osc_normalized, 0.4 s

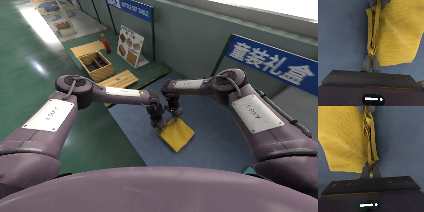R 493 -115 20, -22 -18 -96, 73 62 -28, 9. L 408 -11 22, -20 -19 -96, -73 -62 27, 8. Base. Head 0 54. Camera 129 1 694, 58 0 -82, 0 -100 0

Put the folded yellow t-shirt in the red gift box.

[-0.002, -0.003, 0.028, 0.004, 0.001, 0.000, 0.88, -0.005, -0.006, 0.025, 0.000, 0.000, 0.000, 0.91, 0.000, 0.000, 0.000, 0.000, 0.000]
